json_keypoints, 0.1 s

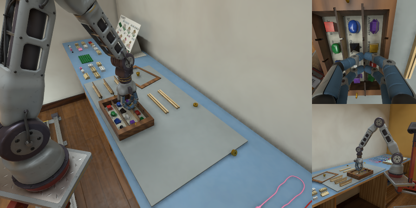R 699 -187 833, 0 0 -100, 69 -72 0, 0, tips 18 -6 145, 18 7 145, -18 7 146, -18 -6 146. Base. Camera 53 -458 1402, 76 15 -63, 19 -98 0
{"arm": {"points": [698.5, -186.8, 953.0, 691.6, -179.8, 833.0, 705.4, -194.3, 833.0], "thumb": [18.4, -6.2, 145.5], "index": [18.4, 7.1, 145.3], "middle": [-18.4, 7.2, 146.0], "ring": [-18.4, -6.0, 145.7]}, "base": [0.0, 0.0, 0.000]}

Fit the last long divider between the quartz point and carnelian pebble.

{"arm": {"points": [697.9, -186.3, 952.5, 691.2, -179.1, 832.5, 705.0, -193.6, 832.5], "thumb": [18.4, 19.8, 128.5], "index": [18.4, -28.5, 119.9], "middle": [-18.4, -31.4, 118.5], "ring": [-18.4, 30.1, 119.7]}, "base": [-0.2, 0.1, 0.000]}
